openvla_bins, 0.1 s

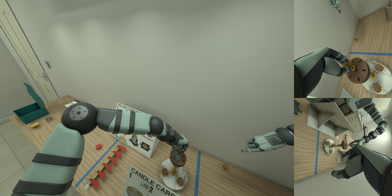R 465 231 443, -8 61 79, -98 10 -17, 33, tips 13 7 104, 13 71 105, 5 36 62, -9 34 55. L 170 268 500, 5 86 50, -91 25 -34, 9, tips 13 -27 104, 21 -49 106, 5 -49 105, -8 -36 47. Base. Camera 748, 0 -86 -51

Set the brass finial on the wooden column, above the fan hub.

128 128 128 128 128 128 107 128 128 128 128 128 128 128 128 128 128 128 128 127 130 130 128 129 127 0 128 128 128 128 128 128 128 128 128 128 128 128 128 128 128
